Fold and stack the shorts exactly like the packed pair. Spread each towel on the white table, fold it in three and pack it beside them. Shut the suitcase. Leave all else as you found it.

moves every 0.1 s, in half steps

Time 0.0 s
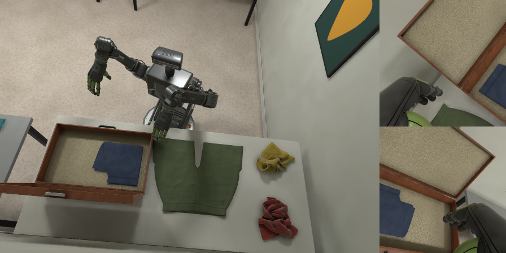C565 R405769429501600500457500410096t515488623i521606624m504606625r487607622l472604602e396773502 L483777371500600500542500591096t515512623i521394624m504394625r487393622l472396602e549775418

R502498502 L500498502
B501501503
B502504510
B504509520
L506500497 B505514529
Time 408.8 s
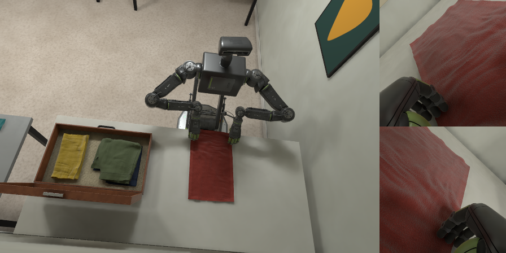C565 R541878409499600491496491400040t515519624i521574626m504574626r488575622l472576610e466823442 L603878404499600491518509598040t515481624i521426625m504426625r488425622l472424609e683819424

R502484500498496500500 L500484500498500500500
R502468498496494501500 L498468500496502501500
R502454498496492501500 L498454500
R502448498496492503500 L498448498496502499500
R503444496494494503500 L496444497494502499500
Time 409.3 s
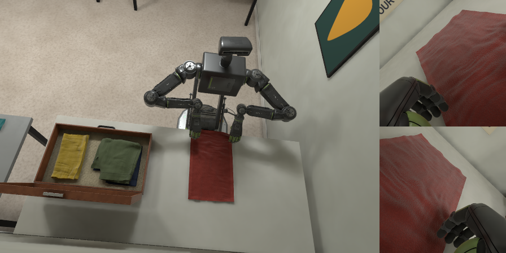C565 R542867408499599488502488401040t515519624i521574626m504574626r488575622l472576610e465818442 L602867403499599488519512597040t515481624i521426625m504426625r488425622l472424609e684815423

R503458496496496501500 L496458497
L498480498
L500494500
R500498502 Le502494500
hold
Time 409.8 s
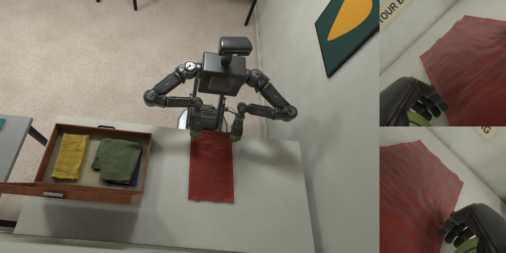C565 R542864407499599487504487401040t515519624i521574626m504574626r488575622l472576610e465815442 L602863402499599487519513597040t515481624i521426625m504426625r488425622l472424609e683812423

hold
hold
hold
R499514504506498501500 L497514504504502499500
R499530508512496500500e495504505 L493530507510502501500
R499542508514496498500e497508506 L493542507514502500500
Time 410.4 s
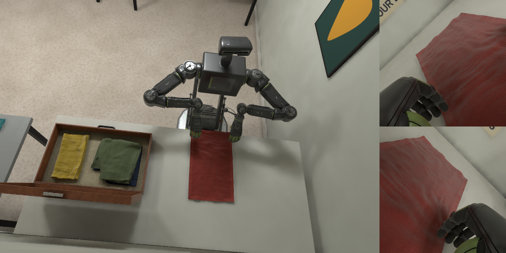C565 R542867408499600492505492400040t515519624i521574626m504574626r488575622l472576610e465816442 L601867403499600491520509598040t515481624i521426625m504426625r488425622l472424609e683813422

R499548506514496498500 L495548509514502498500
R499546506512498498500 L499546506510502499500
R499538504 L500538502506500499500
R500520502502500500500 L502520502
Le500496498
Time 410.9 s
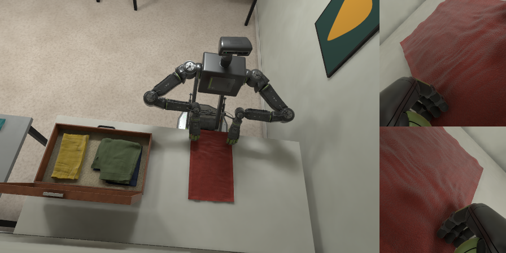C565 R542878409500600500507500400040t515519624i521574626m504574626r488575622l472576610e464820444 L601878404500600499521501598040t515481624i521426625m504426625r488425622l472424609e682818422

L500498502
hold
R500498502
hold
R500500502
R500502502 L500500502
R500502502 L500502502
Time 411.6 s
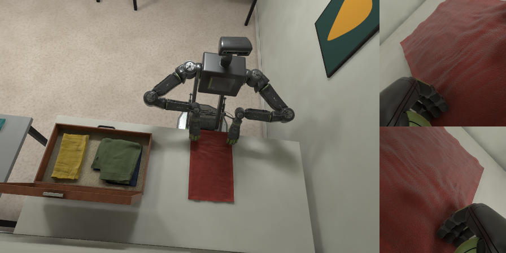C565 R542878409500600500507500400040t515519624i521574626m504574626r488575622l472576610e464821444 L601878404500600499521501598040t515481624i521426625m504426625r488425622l472424609e682818422

R500502502 L500504502
R500504502 L500504502
R500504502 L500502502
R500504502 L500502502
L500502500
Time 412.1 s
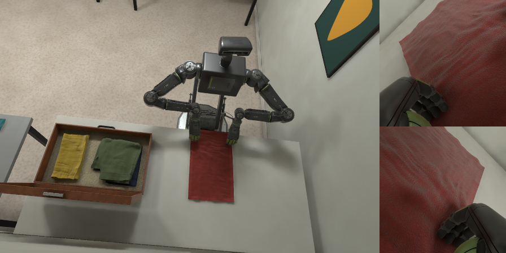C565 R542879409500600500507500400040t515519624i521574626m504574625r488575622l472576610e465821444 L601879404500600499521501598040t515481624i521426625m504426625r488425622l472424609e682818422

L500502500
hold
Lm500499500
Ri500500499
Lt500499500
R500502500m501500500 L500502498
R499502494i499500500 L499502494
R499502490 L498500488
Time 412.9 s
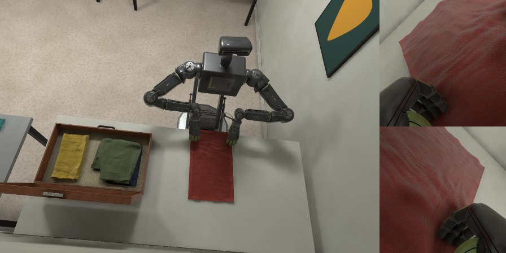C565 R542879409500600500507500400040t515519624i521574625m504573625r488575622l472576610e465821444 L601880403500600499521501598039t515481624i521426625m504426625r488425622l472424609e682819422

R498502488t500501500m500501500 L498502486
R498502488i500501501 L498502486m500499501
R498502488 L500502486
R496502488 L500502486m500498501
R497502490m499502501 L500502486
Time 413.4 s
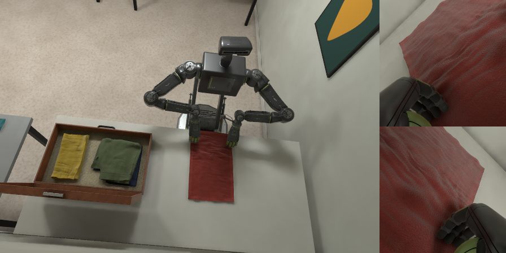C565 R542879406500600500507500400040t515519624i520573625m504573625r488575622l472576610e465821444 L600880400500600499521501598039t515481624i521426625m504426625r488425622l472424609e682818422

R499502490 L498502486
R498502488t500502500i501502500 L498502484i500499500m500498500
R498502488 L498502484
R498502488 L500502486
R499502490 L499502490
